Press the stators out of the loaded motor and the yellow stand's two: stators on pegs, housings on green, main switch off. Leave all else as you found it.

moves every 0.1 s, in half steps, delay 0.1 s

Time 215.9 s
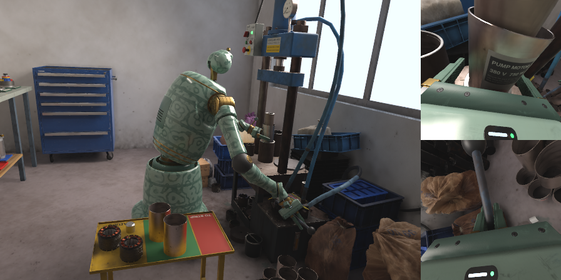C516 R626693558558568456419555478013e541612558 L615627730591527469468501405110e505594783

L496498501
L475490509
L450482517500500498500
L427472526499500496500
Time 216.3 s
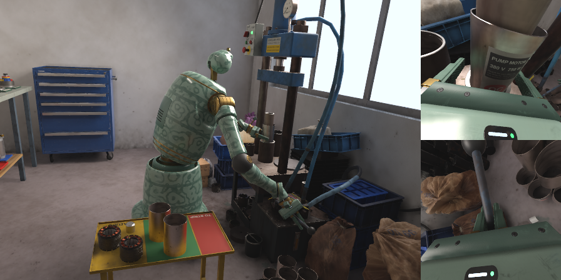C516 R626693558558568456419555478013e541612558 L612626731591527469468501405110e503594784

L411462532497498492500
L408448536494494485500
L412440536493490477500
L414434538492486471500
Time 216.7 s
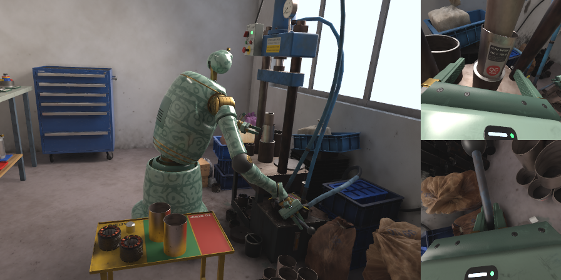C516 R626693558558568456419555478013e541612558 L594618738594519472471501404110e484591790

L418432537492486469500
L431442529492488473500
L450458521493492479500
L473476512
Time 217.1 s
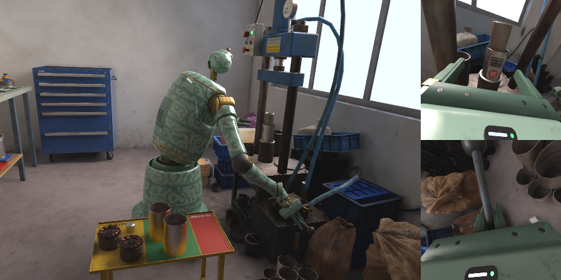C516 R626693558558568456419555478013e541613558 L578606745598500479479501402110e462593788

L490490503
hold
hold
hold
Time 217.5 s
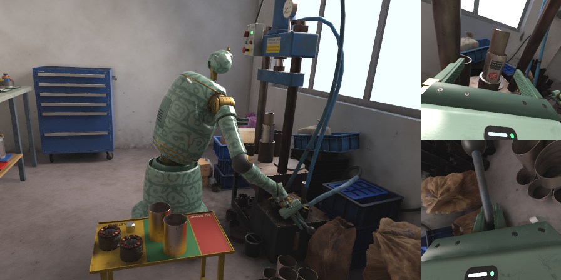C516 R626693558558568456419555478013e541612558 L576604746598497481480500402110e457594786

R504540499512500502500
R502586498525500507500
R499608504532500510500
R495604511530498510500
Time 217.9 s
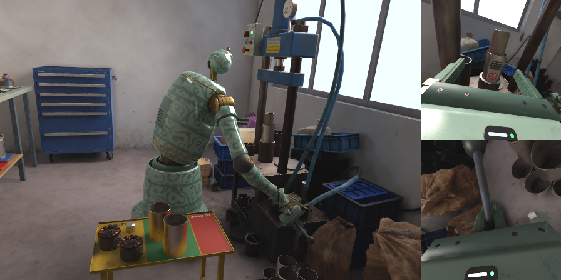C516 R626705558556575465418555486014e543614561 L576604746598497481481500402110e457594786

R497566510517498506500
hold
R499506504 L500498500
hold
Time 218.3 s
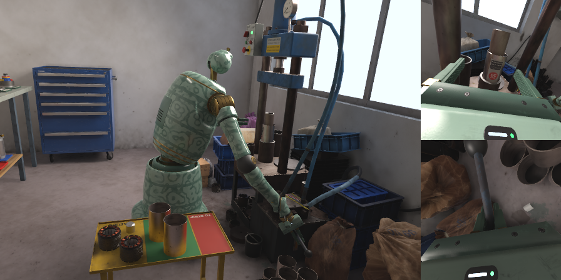C516 R626715558553581474416553493014e548617568 L576604746598497481481500402110e457594786

hold
hold
hold
hold
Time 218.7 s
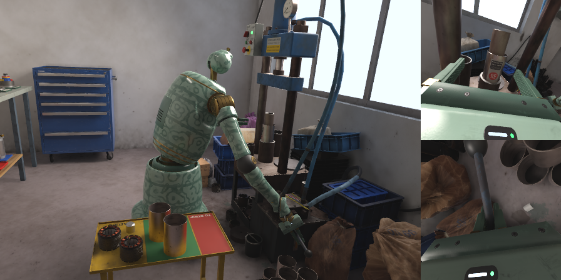C516 R626715558553581474416553493013e548617568 L576604746598497481481500402110e457594786

hold
hold
hold
hold
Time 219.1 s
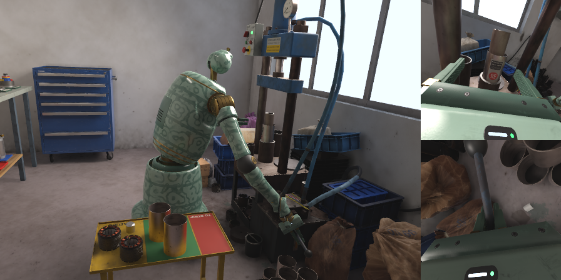C516 R626715558553581474416553493013e548617568 L576604746598497481481500402110e457594786

hold
hold
hold
hold
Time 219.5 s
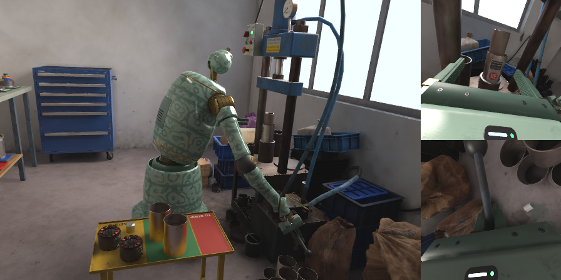C516 R626715558553581474416553493013e548617568 L576604746598497481481500402110e457594786

hold
hold
hold
hold
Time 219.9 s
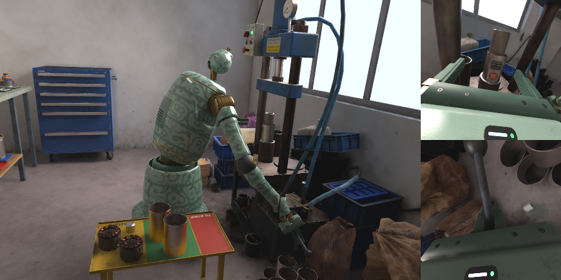C516 R626715558553581474416553493013e548617568 L576604746598497481481500402110e457594786

hold
hold
hold
hold
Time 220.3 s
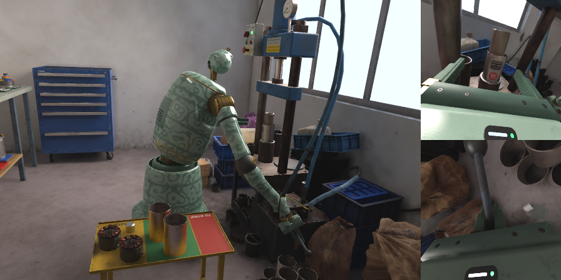C516 R626715558553581474416553493013e548617568 L576604746598497481481500402110e457594786

hold
hold
hold
hold
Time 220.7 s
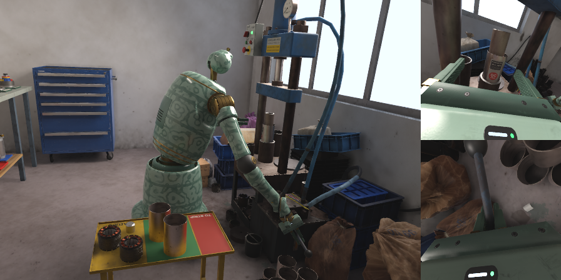C516 R626715558553581474416553493013e548617568 L576604746598497481481500402110e457594786

hold
hold
hold
hold
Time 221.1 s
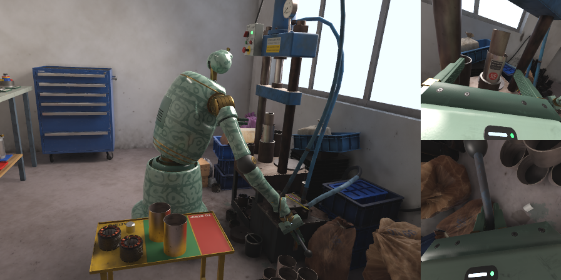C516 R626715558553581474416553493013e548617568 L576604746598497481481500402110e457594786

hold
hold
hold
hold
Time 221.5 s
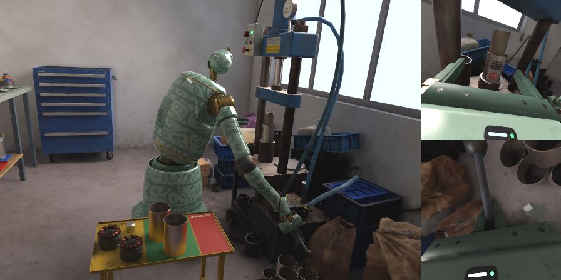C516 R626715558553581474416553493013e548617568 L576604746598497481481500402110e457594786

hold
hold
hold
hold
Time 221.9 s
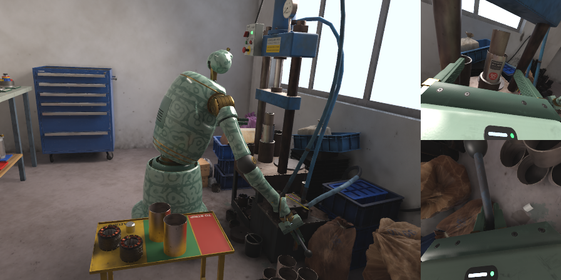C516 R626715558553581474416553493013e548617568 L576604746598497481481500402110e457594786

hold
hold
hold
hold
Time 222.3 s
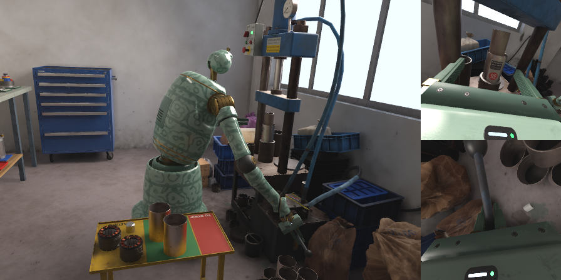C516 R626715558553581474416553493013e548617568 L576604746598497481481500402110e457594786

hold
hold
hold
hold
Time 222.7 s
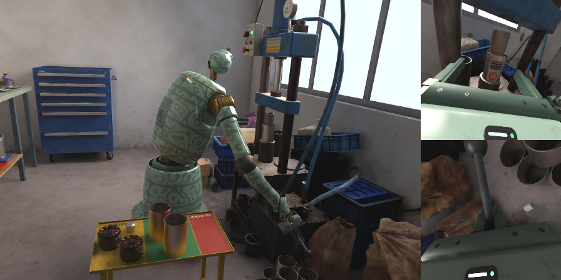C516 R626715558553581474416553493013e548617568 L576604746598497481481500402110e457594786

hold
hold
hold
hold
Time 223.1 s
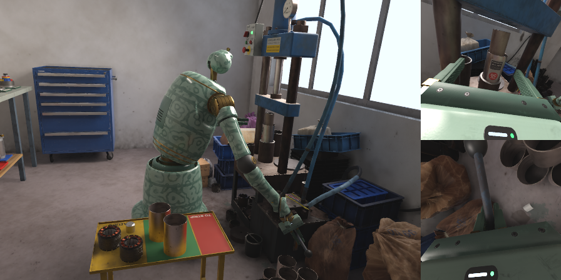C516 R626715558553581474416553493013e548617568 L576604746598497481481500402110e457594786

hold
hold
hold
hold
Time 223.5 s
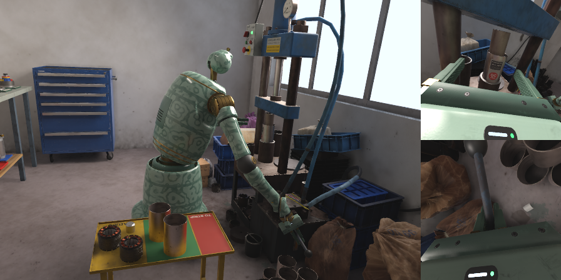C516 R626715558553581474416553493013e548617568 L576604746598497481481500402110e457594786

hold
R499502504
R500490502492496499500
R502472500486496498500
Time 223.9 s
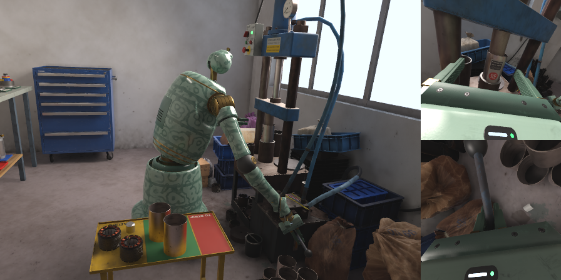C516 R626715558553580474416553492013e548617568 L576604746598497481481500402110e457594786

R502440498477496495500
R504412499471496492500
R503406504470496490500
R503420508475498491500
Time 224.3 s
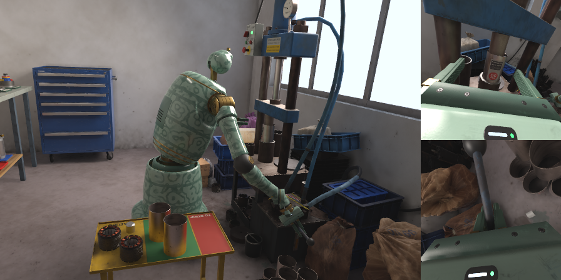C516 R626701558556574462417554483014e544614561 L576604746598497481481500402110e457594786

R503452506485498494500
hold
hold
hold
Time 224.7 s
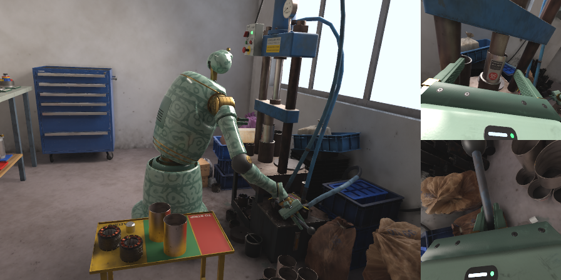C516 R626693558558568456419554478013e541613558 L576604746598497481481500402110e457594786

hold
hold
hold
R504540499512500502500
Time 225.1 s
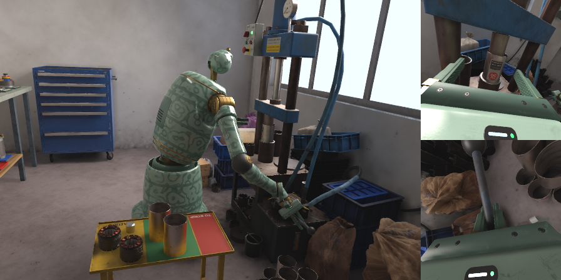C516 R626693558558568456419554478013e541613558 L576604746598497481481500402110e457594786

R502584500525500507500
R501610504531500508500
R497604510529498508500
R495566511517498506500
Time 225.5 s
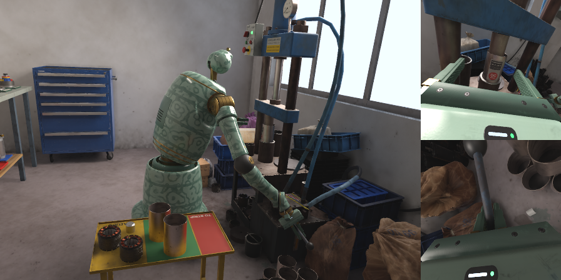C516 R626710558555578469417555489014e545616563 L576604746598497481481500402110e457594786

R497526508
hold
hold
R499506506496496501500
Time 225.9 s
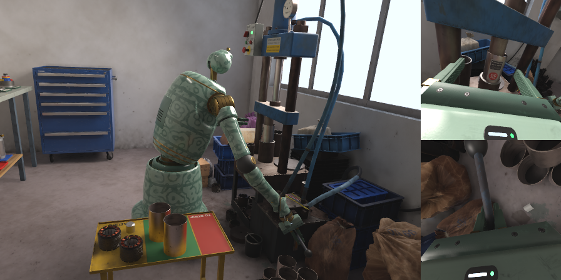C516 R626715558553580474416554493014e548617568 L576604746598497481481500402110e457594786

hold
hold
hold
hold
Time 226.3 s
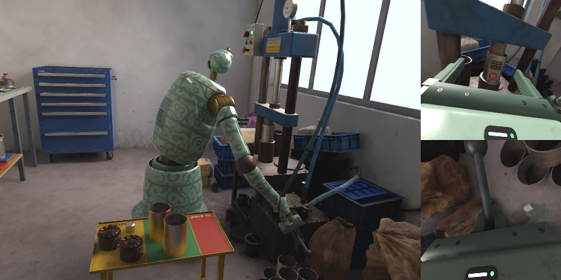C516 R626715558553581474416553493014e548617568 L576604746598497481481500402110e457594786

R499504504
R501496504494496499500
R500482502490496499500
R502446500479496495500
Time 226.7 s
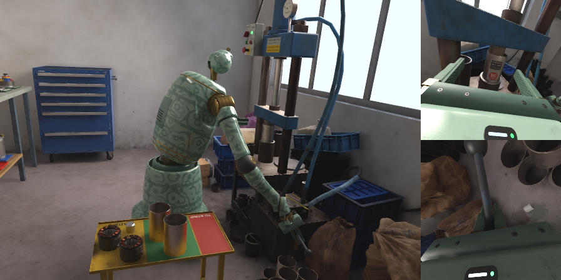C516 R626713558553580472416553491014e547617567 L576604746598497481481500402110e457594786

R504412497471498492500e472478453
R504402503468498490500e476476457
R503412508473498492500
R503446508483498494500
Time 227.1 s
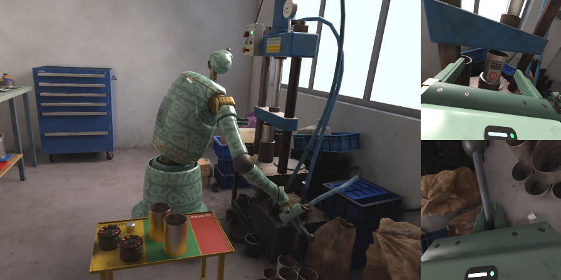C516 R626697558557571458418554481014e543613560 L576604746598497481481500402110e457594786

R503476506
hold
hold
R502452512485500496500
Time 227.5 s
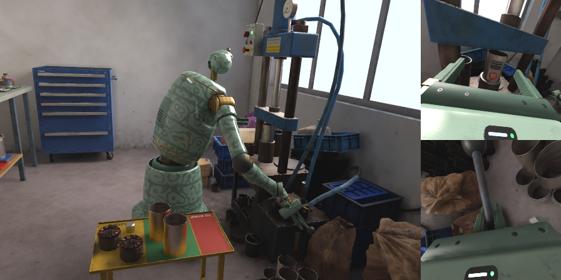C516 R626693558558568455419554478013e542612558 L576604746598497481481500402110e457594786

R499408522473500492500
R497388535466500490500
R495398539471500492500
R498430531483502494500
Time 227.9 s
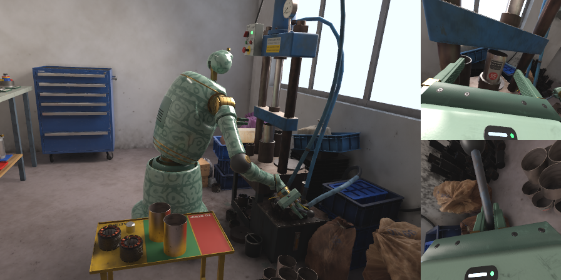C516 R624675563562554443422552465014e538612556 L576604746598497481481500402110e457594786

hold
R503484508
R503486508502504498500
hold
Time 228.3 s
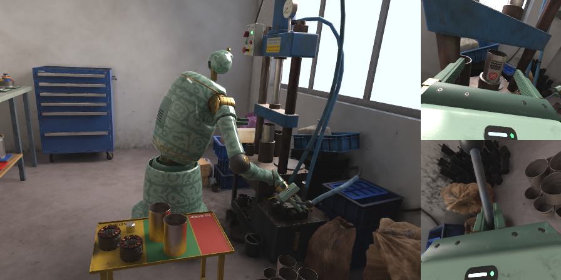C516 R624672564562552442423552463013e538613556 L576604745598497481481500402110e457594786

hold
hold
hold
hold
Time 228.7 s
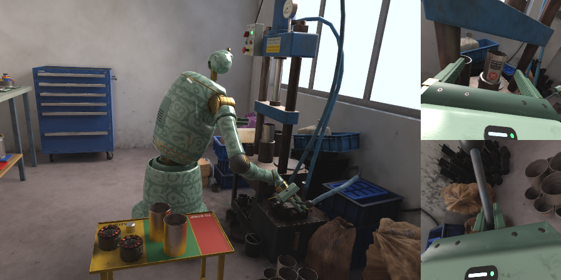C516 R624672564562552441423552463013e538613556 L576604746598497481481500402110e457594786

hold
hold
hold
hold
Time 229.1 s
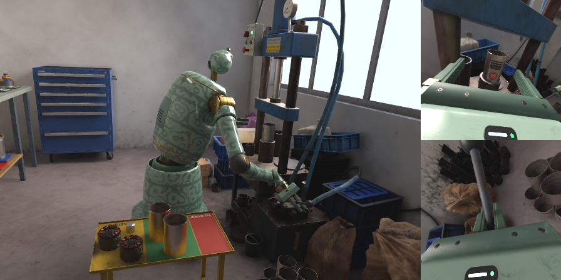C516 R624672564562552441423552463013e538613556 L576604746598497481481500402110e457594786

hold
hold
hold
hold
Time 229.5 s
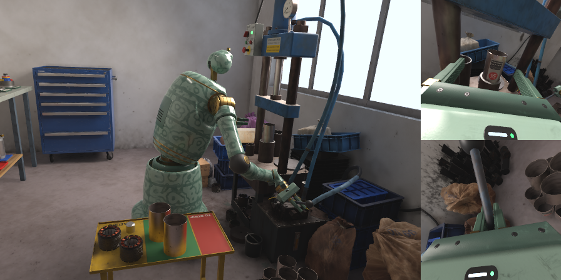C516 R624672564562552441423552463013e538613556 L576604746598497481481500402110e457594786

hold
hold
R505492505
R506510497510504499500
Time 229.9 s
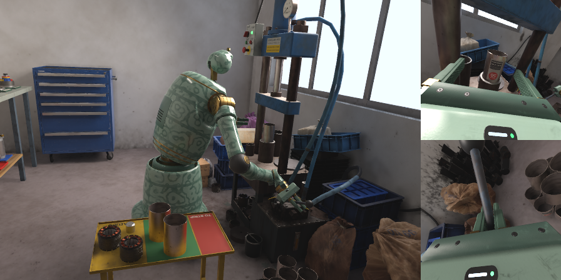C516 R624672564562552441423552463013e538613556 L576604746598497481481500402110e457594786

R508534487516504502500
R510562481525502503500
R509580479529502504500
R508572485527502505500
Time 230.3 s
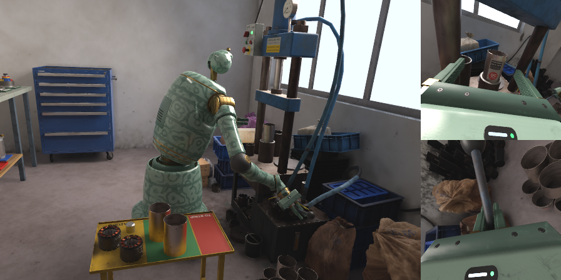C516 R625683560561561449421554470014e539612556 L576604746598497481481500402110e457594786

R505552491519502506500
R504524497
R504506501 L500498500
hold
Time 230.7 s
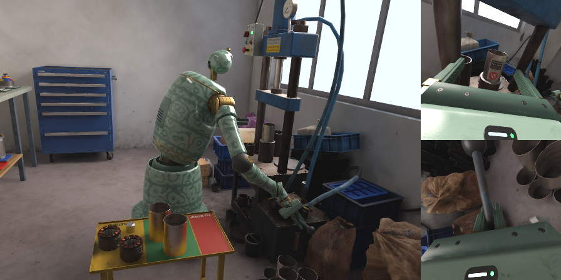C516 R626693558559568456419555478013e541612557 L576604746598497481481500402110e457594786

hold
R504496503498500500537 L523508489501498506500
R501494504 L549520477502498516500
R488478514 L574530466505498524500
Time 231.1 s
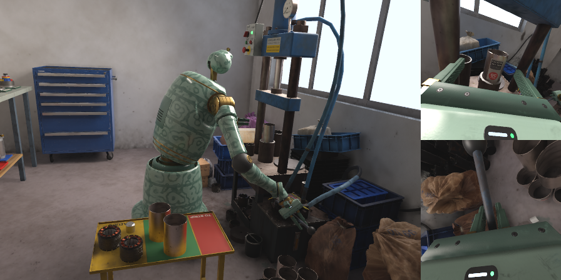C516 R626693559559568456420555477037e541612558 L579605744598499481481500402110e459594787

R467460525 L587534458506498529500
R451446543498496498500e468480468 L591536456506498531500
R439446558495492495500e462484473 L589538456506498529500
R435462575490484489500 L582532465505500522500
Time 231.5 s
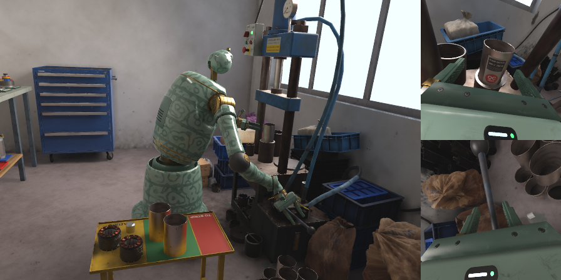C516 R617684568560567457421555474050e535609552 L600613735596521484483500401110e488596787

R435482585488478485500 L575526474504500512500
R438494593486474484500 L564520483501500506500
R436498597484472484500 L551516489
R436500597484470484500 L529506494
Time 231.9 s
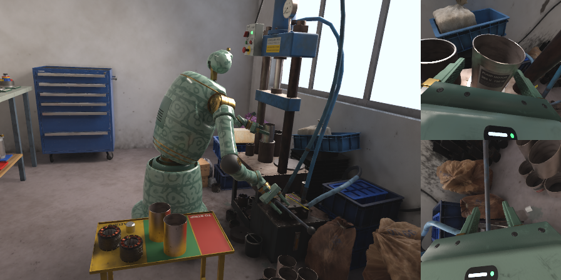C516 R605682584572558462431559459050e528613554 L613618731595527484483500401110e500597783

R436500599486470484500 L510502499500498500460
R439498601485470482500e472530536 L500498500500498500460
R443496602484470482500e481528539 L498498500500500500460
R451490605484468484500 L498498502500502500490
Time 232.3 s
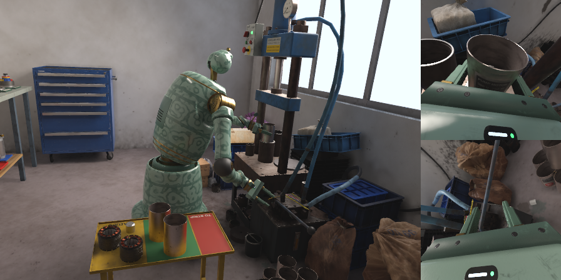C516 R592682604585544473449561439050e520619561 L616618730595527484484500401084e504598781

R458482606484468484500 L498498502500500500490
R466476605484468486500 L500498502500500500490
R474470606482468486500 L500494500
R482464605482468486500 L500476500
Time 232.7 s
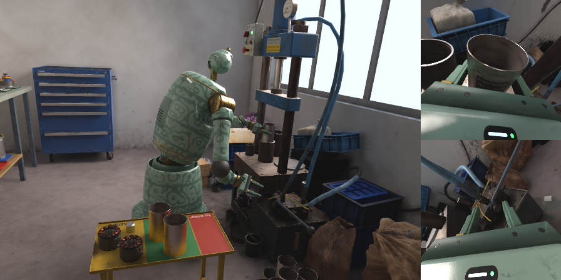C516 R583678626594532488471557423050e518625570 L615618731595527483483500401084e504598781

R492458606482466486537e530516530 L498450500
R500450605484466488500e542512527 L498426500
R508446604483466490500 L498418500
R516440603483466490500 L489414508500502498500
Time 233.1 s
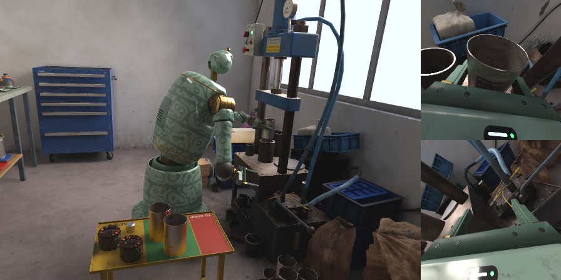C516 R581669648597523508496548412087e523628577 L615608731595528484483500401084e505593784

R521436600483468490500 L474424518500504498500
R525434600483468490500 L450452533500510500500
R527434597483468492500 L427480546500516500500
R527434597483468492500e571492535 L416494553500518500500
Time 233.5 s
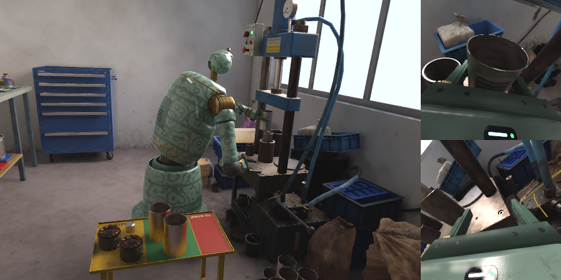C516 R586654671594518530523533408087e536629585 L606595737594527477476500403084e496580793

R525434598483468492500e574488539 L418498553500516500500
R525434596483468490500e572484543 L435500543500514500500
R525432596483468490500e571482545 L452500531500510500500
R525434598483468492500e571476549 L474500518
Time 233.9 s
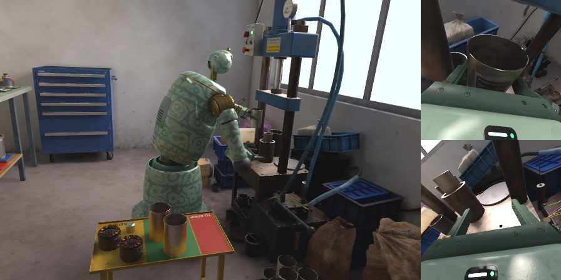C516 R590642689587517546542521412087e547627591 L593595746591527469468500405084e481572797

R525434596483468492500e571470551 L489498506500502500500
R523434596483468492500e574462555
R522438592483470492500e572456555
R518448574487476494500
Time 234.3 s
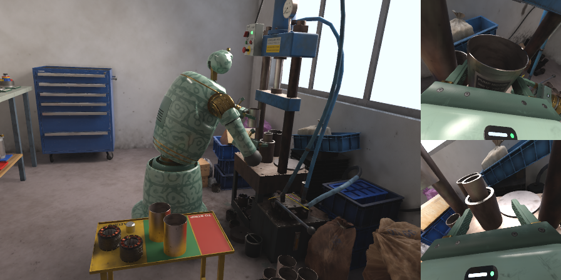C516 R595629710576518562562506422087e562621603 L591596747591527468466500406084e477570798

R513460555490480497500
R506478529
R501492508498496500500
hold
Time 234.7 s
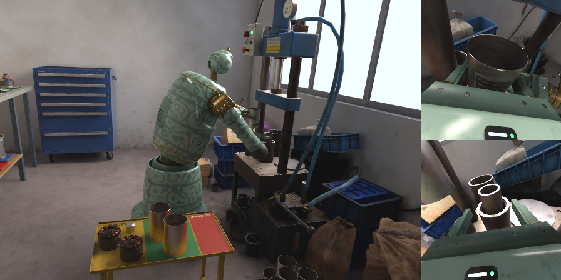C516 R597623719569521569571500429087e571614611 L591596747591527468466500406084e477570798

R500498498
hold
hold
R512502513
R528508527
